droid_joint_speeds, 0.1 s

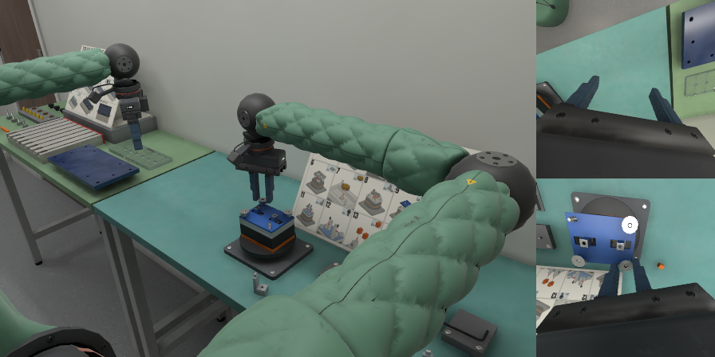R joints 89 21 -89 95 -91 91 -110, 776 69 976, 0 0 -100, -6 100 0, 24. L joints 103 63 -97 98 96 -93 -10, 785 460 1064, 0 0 -100, 71 71 0, 88. Torso joints 641. Camera 6 -389 1487, 77 44 -46, 47 -88 -5

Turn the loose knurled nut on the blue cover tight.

[-0.01, 0.00, -0.01, -0.01, -0.01, -0.01, -1.80, 0.78, 0.00, 0.00, 0.00, 0.00, 0.00, 0.00, 0.00, 0.20, 0.000]
